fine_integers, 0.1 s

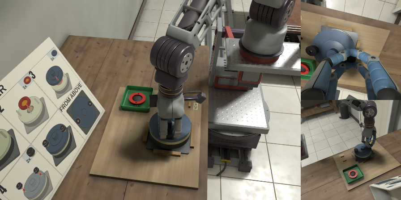R 834 -318 88, -1 1 -100, 97 22 -1, 0, tips 19 -5 146, 18 3 144, -18 5 146, -18 -2 144. Base. Camera 1399 -283 720, -73 -11 -67, -15 99 0
83417,-31839,8813,-19535,-24493,-6,0,1867,-451,14563,1842,279,14398,-1842,499,14619,-1842,-195,14438,0,0,0

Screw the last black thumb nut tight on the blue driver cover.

83445,-31826,8910,-25373,-18384,-42,0,1842,3631,10942,1842,-4639,9021,-1842,-4795,8597,-1842,4802,8864,0,1,2
